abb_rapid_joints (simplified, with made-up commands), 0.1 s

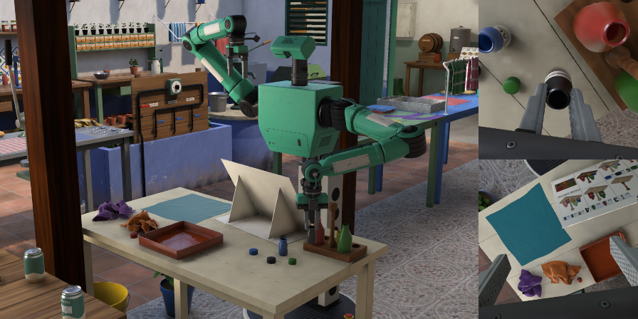R joints 154 39 -98 114 -29 100 -86, 304 -134 621, -4 0 -100, 30 96 -1, 110. L joints 74 72 -92 114 79 -76 88, 481 396 121, -1 0 -100, -71 71 1, 24. Torso joints 703. Base. Camera 2198 1655 887, -71 -67 -24, -68 73 -1
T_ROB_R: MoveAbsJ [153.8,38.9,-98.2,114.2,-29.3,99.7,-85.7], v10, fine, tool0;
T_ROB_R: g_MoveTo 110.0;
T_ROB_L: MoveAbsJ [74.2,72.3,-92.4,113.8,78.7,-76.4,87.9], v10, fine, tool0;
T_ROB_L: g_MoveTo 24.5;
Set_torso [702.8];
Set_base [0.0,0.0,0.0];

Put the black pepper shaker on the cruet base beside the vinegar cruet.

T_ROB_L: MoveAbsJ [77.2,73.4,-89.6,115.4,81.9,-81.3,87.6], v300, fine, tool0;
T_ROB_L: g_MoveTo 0.0;
